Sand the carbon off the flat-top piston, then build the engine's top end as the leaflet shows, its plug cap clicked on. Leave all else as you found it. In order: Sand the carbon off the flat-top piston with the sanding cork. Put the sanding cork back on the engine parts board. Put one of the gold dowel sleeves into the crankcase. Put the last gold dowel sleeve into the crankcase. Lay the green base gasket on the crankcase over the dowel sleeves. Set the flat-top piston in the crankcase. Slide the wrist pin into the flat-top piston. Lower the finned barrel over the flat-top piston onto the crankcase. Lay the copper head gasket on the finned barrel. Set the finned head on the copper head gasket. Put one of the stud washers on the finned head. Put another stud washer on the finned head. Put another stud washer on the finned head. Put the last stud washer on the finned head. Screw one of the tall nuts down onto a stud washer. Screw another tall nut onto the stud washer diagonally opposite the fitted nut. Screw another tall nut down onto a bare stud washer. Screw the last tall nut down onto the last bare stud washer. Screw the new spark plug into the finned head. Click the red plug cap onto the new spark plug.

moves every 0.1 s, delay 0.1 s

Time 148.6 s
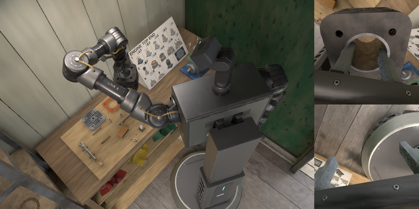C557 R619948444500600500502500400110e638820462 L435778482500600500525500597041e405693429

B500500486
B500500485
B500500484
B500500483
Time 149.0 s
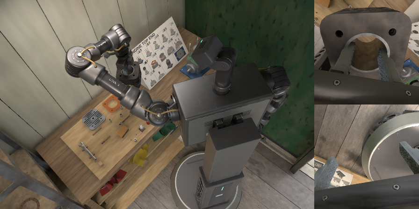C557 R622948441500600500498500400110e641820458 L440778487500600500530500595041e407693437

B500500482
B500500483
B500500484
B500500485
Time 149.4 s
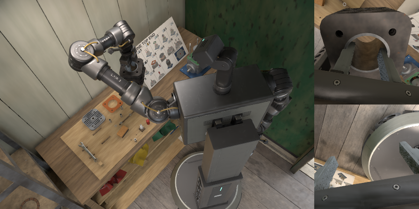C557 R624948437500600500493500400110e644820453 L444778492500600500535500594041e409693444

B500500486
B500500488
B500500490
B500500493
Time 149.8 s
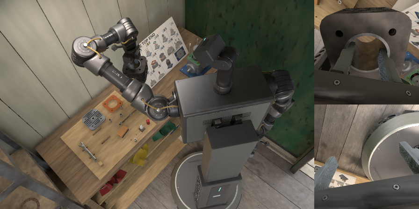C557 R625948434500600500489500401110e646820450 L448778496500600500538500592041e411693449

B500500496
B500500498
B500500498
B500500496
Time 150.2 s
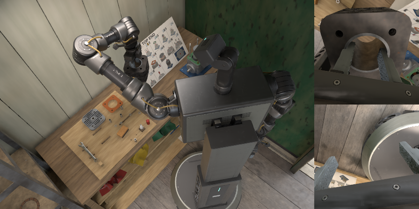C557 R626948434500600500488500401110e646820449 L449778497500600500539500592041e412693450

B500500493
B500500490
B500500488
B500500487
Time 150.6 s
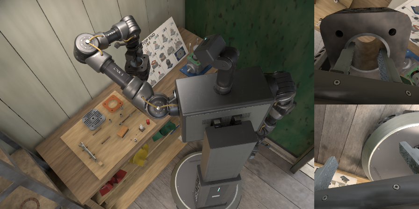C557 R627948432500600500485500401110e648820446 L452778500500600500541500591041e413693454

B500500485
B500500484
B500500483
B500500483
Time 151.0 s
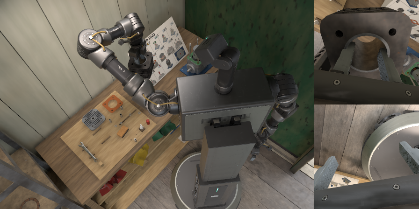C557 R628948428500600500481500402110e650820442 L456778504500600500546500589041e416693460

B500500483
B500500483
B500500485
B500500487
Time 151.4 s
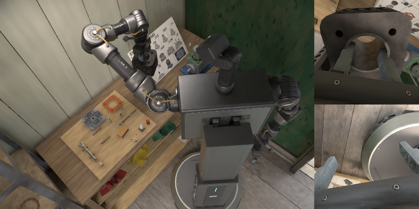C557 R630948424500600500476500403110e652820437 L462778509500600500550500587041e419693466

B500500489
B500500491
B500500493
hold
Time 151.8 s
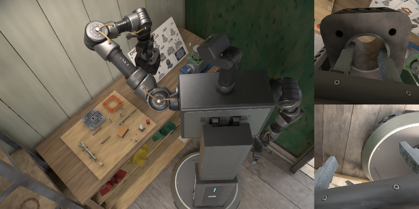C557 R630948422500600500473500404110e653820434 L465778511500600500552500585041e421693470

B500500498
B500500497
B500500494
B500500490
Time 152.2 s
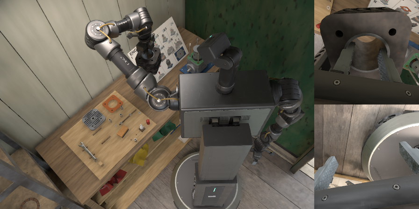C557 R631948421500600500472500404110e654820433 L466778512500600500553500585041e422693471

B500500487
B500500485
B500500484
B500500484
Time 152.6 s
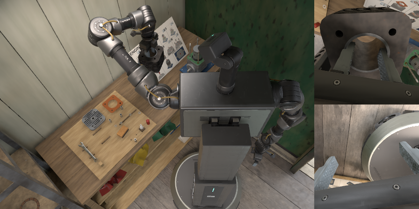C557 R632948418500600500468500405110e655820429 L471778515500600500557500582041e425693476

B500500484
B500500486
B500500488
B500500491
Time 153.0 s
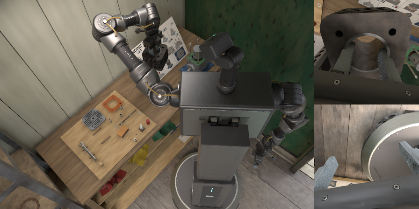C557 R632948414500600500464500407110e656820424 L476778518500600500560500580041e429693482

B500500494
hold
hold
L501499498
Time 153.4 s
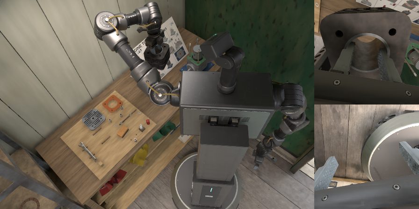C557 R633948413500600500463500407110e657820423 L478778519500600500561500579041e430693483

hold
hold
hold
hold
hold
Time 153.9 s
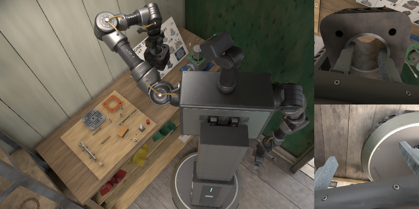C557 R633948413500600500463500407110e657820423 L478779519500600500561500579041e430694483

hold
hold
hold
hold
L501493498
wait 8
L503483499500496500500
L509473502500492500500
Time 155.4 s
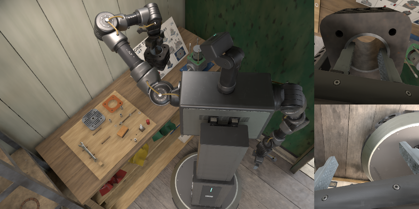C557 R633948413500600500463500407110e657820423 L477779519500600500560500580041e430693483

L524470511501486500500e525476503
L540477519501482500500e541474512
L550487525500478500500e550483521
L554495528500475500500
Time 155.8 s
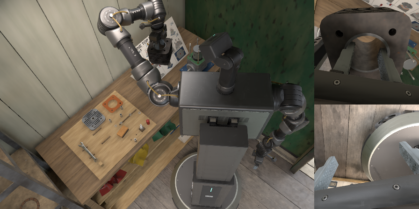C557 R633948413500600500464500407110e656820423 L488771525500600500542500591041e444686489

L553501528500474500500
L551501527501473500500
L549500525500473500500
L550498525500473500500
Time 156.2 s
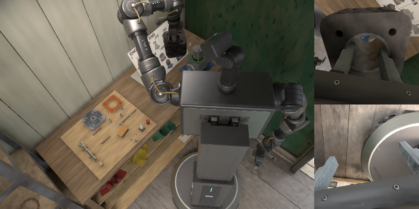C557 R633948414500600500463500407110e656820423 L509774538500600500505500600041e465689500

L552497526500474500500
L552496526501476500500e563506507
L548495524501478500500e564503501
L542494522501481500500e563505498
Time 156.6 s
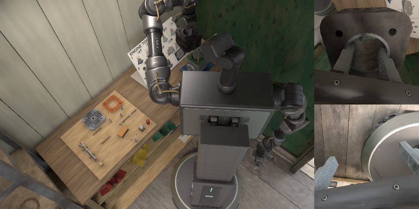C557 R633948413500600500463500407110e657820423 L527775549500600499472501596041e483693505

L531496516501487500500
L518500510501492500500
L506499504
hold
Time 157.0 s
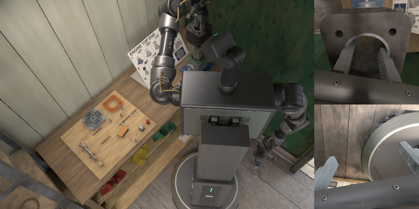C557 R633949413500600500463500407110e657820423 L541777557500600500452501588041e504698506

hold
L498492497
hold
hold
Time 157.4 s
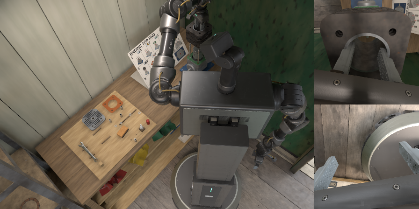C557 R633948413500600500464500407110e657820423 L541778558500600500452500588041e504698506

hold
hold
hold
L499493497500499500500
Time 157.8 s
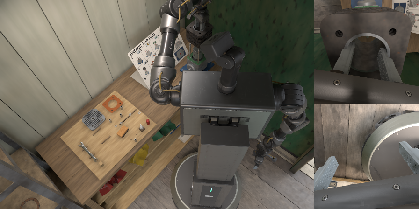C557 R633948413500600500463500407110e657820423 L541778558500600500452500588041e504698506

hold
hold
hold
hold
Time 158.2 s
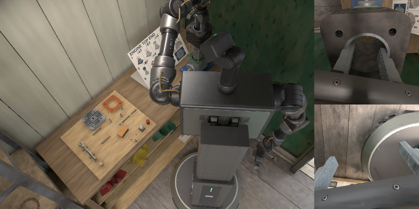C557 R633948413500600500463500407110e657820423 L541778558500600500452500588041e504698506

hold
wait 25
L499501498
L498510498
L498514497
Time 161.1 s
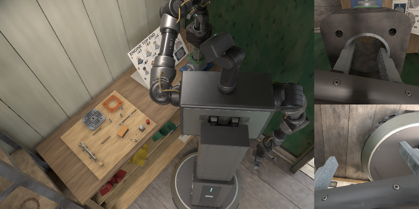C557 R633948413500600500463500407110e657820423 L541779558500600500452500588041e503700507

L499510498
L500507498
L500507497
L500508496
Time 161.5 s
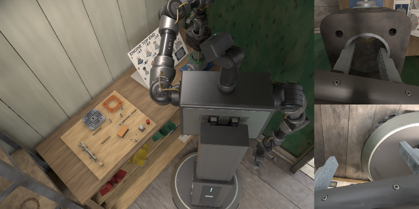C557 R633948413500600500463500407110e657820423 L540787558500600500452500588041e502704509

L500509497
L500508498
L499508498
L500511498
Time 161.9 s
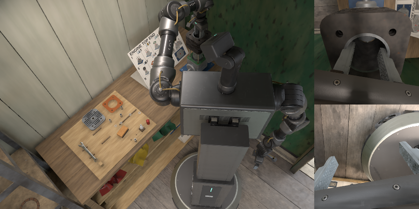C557 R633948413500600500463500407110e657820423 L540793558500600500452500588041e501708510

L499518497500500501500
L500523497
L500524498
L500523498
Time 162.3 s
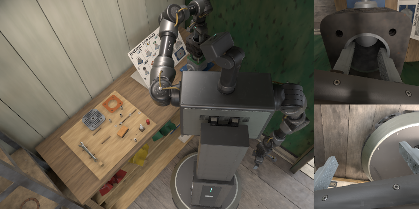C557 R633948413500600500463500407110e657820423 L540803558500600500452500587041e501716512

L499519498
L499513497
L499508497
L499503498
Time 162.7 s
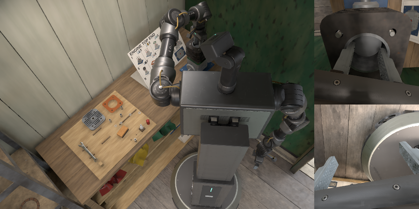C557 R633948413500600500463500407110e657820423 L540814558500600500452500588041e501722513

L499501498e503497499
L499500498e502496499
L499500497e500499500
hold
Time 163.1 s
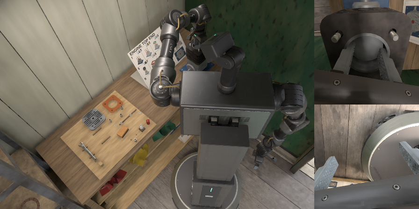C557 R633948413500600500463500407110e657820423 L540816558500600500452500588041e502722513

hold
hold
hold
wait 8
L499496498
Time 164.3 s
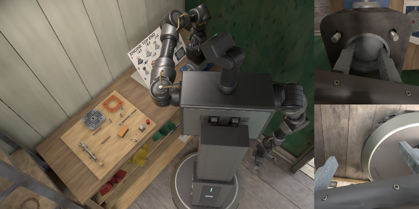C557 R633948413500600500463500407110e657820423 L540816558500600499452501588041e502722513

L499493498
L499492498
L499491498
hold
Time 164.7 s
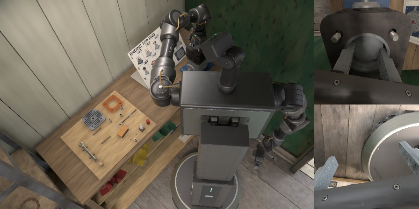C557 R633948413500600500463500407110e657820423 L540816558500600500452500588041e502722513

L499492497
hold
L499493498
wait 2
L499493497
hold
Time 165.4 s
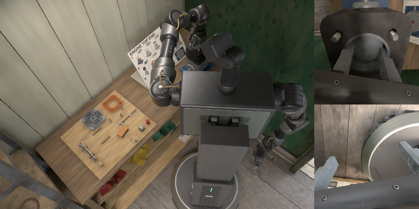C557 R633948413500600500463500407110e657820423 L540816558500600500452500588041e502722513

L499494497
L500494497
hold
hold
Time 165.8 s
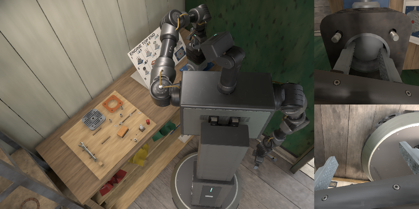C557 R633948413500600500463500407110e657820423 L540816558500600500452500588041e502722513

L500493498
L500493499
L499494499
hold
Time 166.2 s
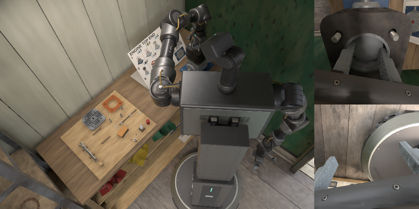C557 R633948413500600500464500407110e657820423 L540816558500600500452500588041e502722513

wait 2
L499494497
L498494497
L499494497
L499494496
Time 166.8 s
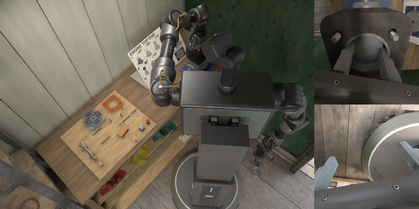C557 R633949413500600500463500407110e657820423 L540816558500600500452500588041e502722513

L500494497
hold
L501494498
hold
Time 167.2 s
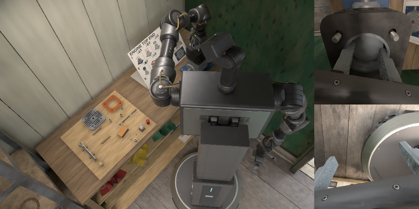C557 R633948413500600500463500407110e657820423 L540816558500600500452500588041e502722513

L500495498
L499497498
L499498498
L499500498
